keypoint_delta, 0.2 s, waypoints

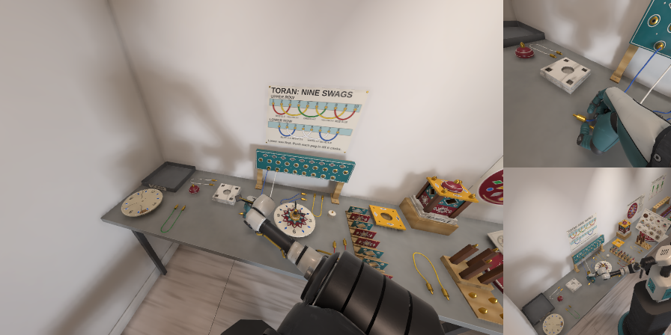R -35 677 563, -40 92 3, 6 -1 100, 11, tips 18 28 107, 18 66 108, 6 44 74, -10 40 66, -22 39 60. Base. Head -45 35. Camera 717, 0 58 82, 100 0 0

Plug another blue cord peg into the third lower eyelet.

R500501501499499500500500500t500501500i500500500m500500500r500500500l500500500 B500500500
